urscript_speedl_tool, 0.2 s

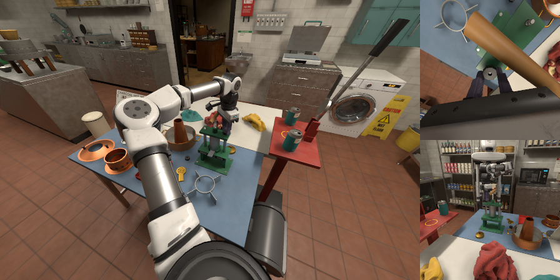R 78 409 544, 0 100 1, -42 0 91, 29. Base. Head 7 41. Camera 676, 0 66 75, 100 0 0

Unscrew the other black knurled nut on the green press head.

speedl(in_tool([-0.002, 0.004, 0.000, 0.00, 0.00, -0.03]), a=5)
rq_move(154)
set_base([0.000, 0.000, 0.00])
set_head([0.00, 0.00])
